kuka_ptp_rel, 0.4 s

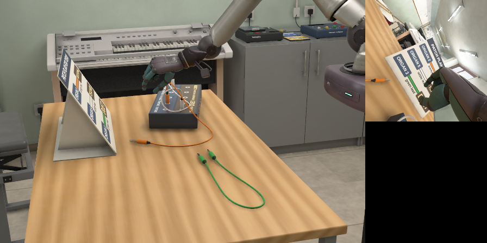R joints 49 53 21 93 -37 -27 -21, 652 -299 165, 45 -36 -81, 89 24 39, 14, tips 15 26 125, 15 67 126, 6 43 74, -10 41 66, -21 39 59. Torso joints 761. Base. Camera 872 1288 615, -19 -92 -34, -98 21 -3

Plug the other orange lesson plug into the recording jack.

PTP_REL {A1 -3.32, A2 5.78, A3 0.65, A4 -5.16, A5 -17.95, A6 2.43, A7 -6.18}
GRIP(14.2)
